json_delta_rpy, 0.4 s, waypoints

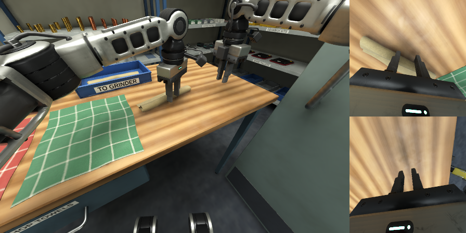R 558 -216 916, 0 0 -100, -91 -41 0, 21. L 495 -17 881, 1 0 -100, -84 55 0, 38. Base. Head -3 43. Camera 123 -4 1120, 73 -4 -68, -5 -100 0

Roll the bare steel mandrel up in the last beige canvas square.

{"right": {"position": {"x": 0.0, "y": 0.1, "z": 0.0}}, "left": {"position": {"x": 10.6, "y": 8.0, "z": 1.0}}, "base": {"forward": -0.1, "left": 0.0, "turn_left": 0.0}, "head": {"pan": 0.1, "tilt": 0.0}}
